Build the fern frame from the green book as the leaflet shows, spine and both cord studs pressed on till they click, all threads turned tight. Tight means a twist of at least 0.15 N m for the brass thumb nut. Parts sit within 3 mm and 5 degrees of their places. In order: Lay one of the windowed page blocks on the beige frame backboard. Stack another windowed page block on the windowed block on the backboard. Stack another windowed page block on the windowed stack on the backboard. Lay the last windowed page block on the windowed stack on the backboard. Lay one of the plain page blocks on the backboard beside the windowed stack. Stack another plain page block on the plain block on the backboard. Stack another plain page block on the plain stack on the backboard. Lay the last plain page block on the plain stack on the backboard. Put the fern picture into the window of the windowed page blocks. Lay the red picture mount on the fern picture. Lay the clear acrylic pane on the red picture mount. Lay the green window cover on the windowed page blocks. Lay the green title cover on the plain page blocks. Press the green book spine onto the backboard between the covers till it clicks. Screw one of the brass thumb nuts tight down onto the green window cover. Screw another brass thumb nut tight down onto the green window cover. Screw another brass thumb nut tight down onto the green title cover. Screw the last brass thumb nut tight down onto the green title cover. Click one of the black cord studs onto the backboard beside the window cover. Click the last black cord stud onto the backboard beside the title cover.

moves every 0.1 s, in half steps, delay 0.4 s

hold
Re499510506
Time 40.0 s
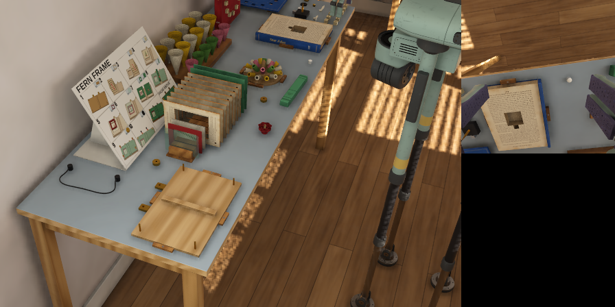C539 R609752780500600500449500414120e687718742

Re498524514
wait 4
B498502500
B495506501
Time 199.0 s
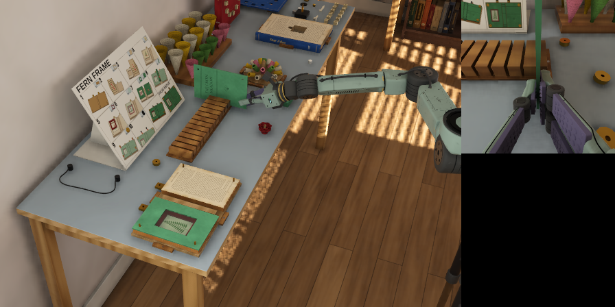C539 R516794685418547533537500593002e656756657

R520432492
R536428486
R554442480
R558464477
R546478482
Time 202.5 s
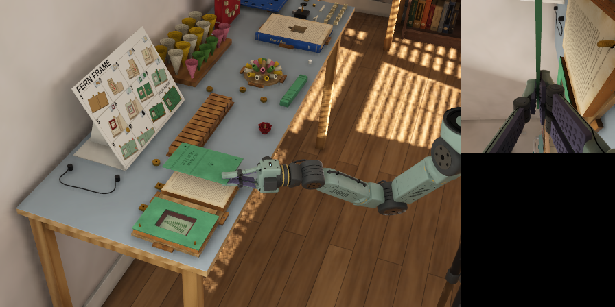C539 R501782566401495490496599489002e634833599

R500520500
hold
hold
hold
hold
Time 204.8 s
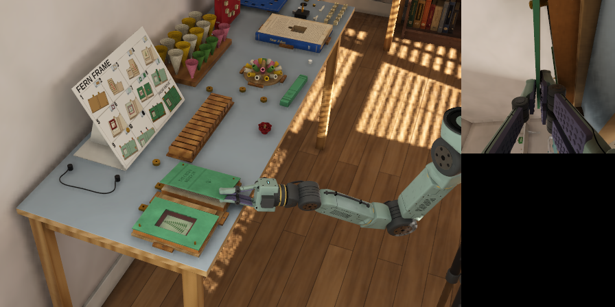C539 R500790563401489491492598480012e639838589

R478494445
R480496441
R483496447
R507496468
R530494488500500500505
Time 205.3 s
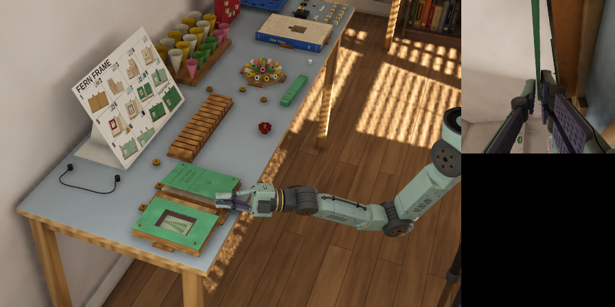C539 R497790556401490490492598480007e635837587

R551486505
R562472510
R564458515
R557450516
R542456514
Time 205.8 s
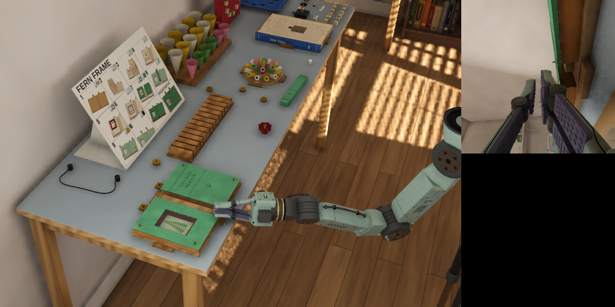C539 R499789547401490491492598480008e632837583

R528470511
R513486506
hold
hold
hold
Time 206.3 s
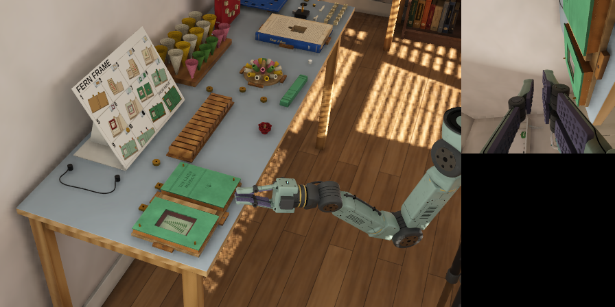C539 R513779550401490491492598480012e641840579

R508498520500500496531
R518498544499502488500e502500519
R531494575499504479500e500496536
R540494592498504472500
R546490607498504468500
R550492617497506465500
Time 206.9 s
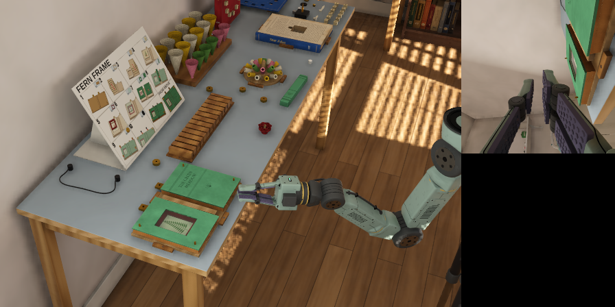C539 R515777554401492491494598480015e642841580

R552492623497506465500
R553492621497506465500
R554490622498506463500e498440619
R556490623498506463500e504434615
R561492623498506463500e513434602
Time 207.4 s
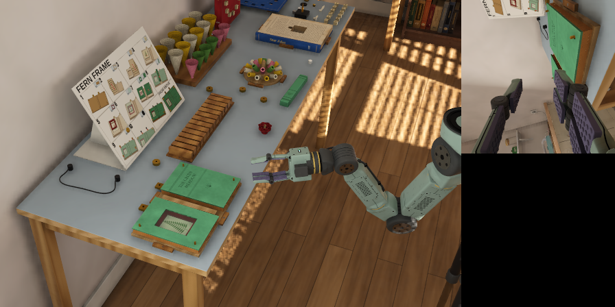C539 R526775580402518495518596477043e640835598

R565494618497506465500e520436587
R569496615497506465500
R573496611497506465500
R577496606499506466500e552430572
R585498605499506466500e590410581
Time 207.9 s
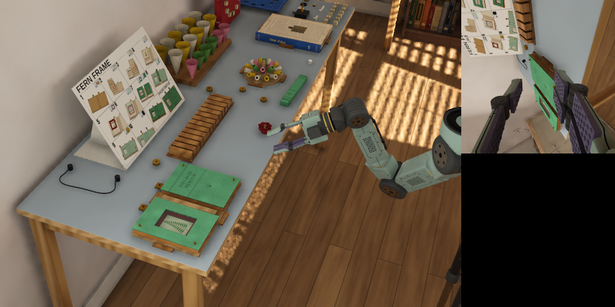C539 R540774607410544498543586474043e641823620

R587502600499506466500e618394577
R593504598497506465500e627384564
R596504591496506467500e627384541
R602504592497506470500e622386523
R602506583499504470500e606400507
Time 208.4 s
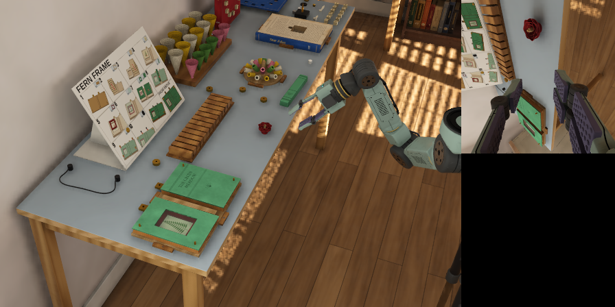C539 R559773636427569501565569469043e655806639

R604508579497504470500e593404496
R608508581497506470500e586400488
R610508580497506470500e573408482
R608508579499504470500e561406479
R607508578499504470500
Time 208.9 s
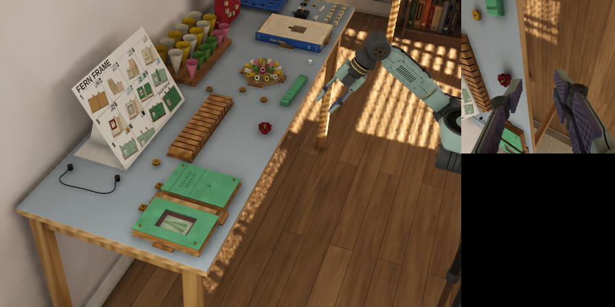C539 R585774659450586502580548464043e686777649

R607508578500506469500e535408479
R606508575499506470500e525410481
R599504570500504473500e515422483
R588506562498504477500e503440488
R565506549499502479500e496458494
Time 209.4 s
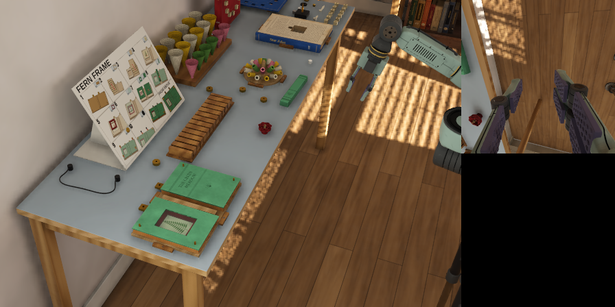C539 R617777682477597501589521459043e706750643

R542504532500502487500
R519502516
R505500504
hold
R498500499501500498500
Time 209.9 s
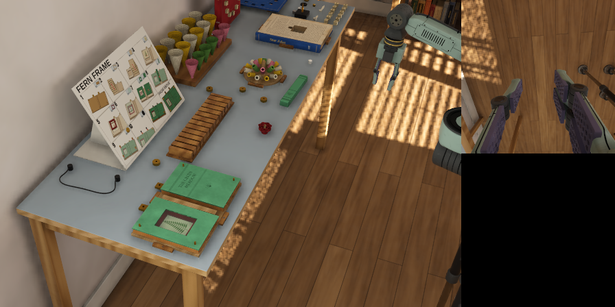C539 R639778698498600499590501456043e707736641

hold
B506501500
B516503500
B528505500
B539507501
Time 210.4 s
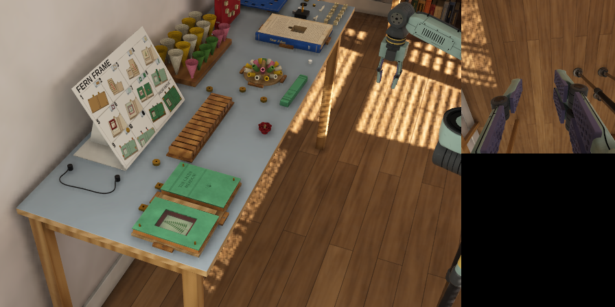C539 R641778699500600500590500455043e707736641

B549509501
B556511501
B562512501
B566513501
B568513501
